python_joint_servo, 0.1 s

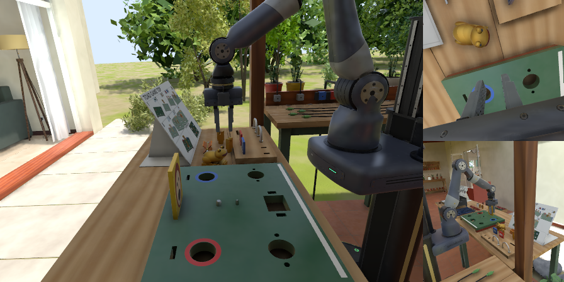R joints 7 28 95 0 57 91, 465 -50 167, 0 0 -100, -99 15 0, 28. Torso joints 507. Base. Camera 599 677 393, -12 -93 -34, -99 14 -5
arm.servo_j([0.123, 0.482, 1.663, 0.000, 0.997, 1.595])
arm.gripper.move(0.028)
torso.move(0.507)
base.move(0.000, 0.000, 0.000)

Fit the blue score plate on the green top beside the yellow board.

arm.servo_j([0.236, 0.449, 1.742, -0.007, 0.956, 1.487])
